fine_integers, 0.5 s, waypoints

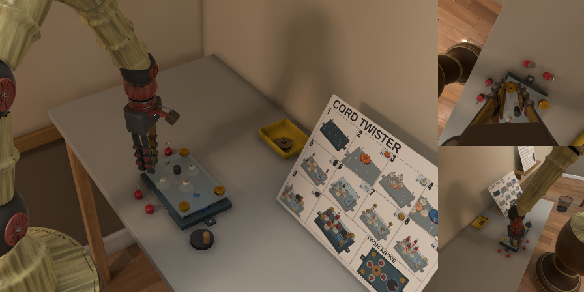R 437 314 70, 1 1 -100, 81 58 1, 24. Base. Camera 42 -740 1034, 38 67 -64, 87 -50 -1
43664,31395,6977,14375,27880,190,2408,0,0,0

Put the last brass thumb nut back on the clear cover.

43629,31338,6800,20176,24086,146,12,8,8,0
